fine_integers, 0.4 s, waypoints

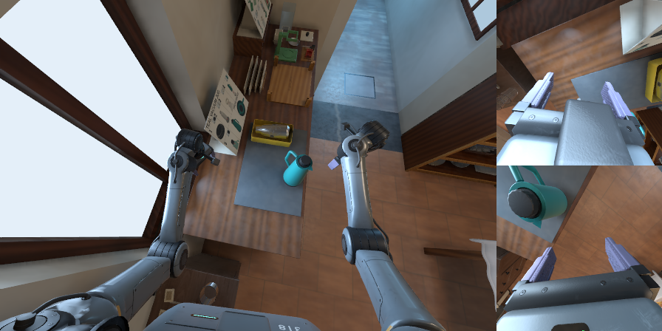R 556 -351 1181, 0 0 -100, 63 -78 0, 94. L 487 232 1146, 0 0 -100, 83 -56 0, 94. Base. Camera 216 6 1887, 36 4 -93, 11 -99 0
55649,-35082,118076,29633,10426,-13,9400,48692,23199,114609,-27709,-14702,-5,9400,0,0,0

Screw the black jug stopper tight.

done
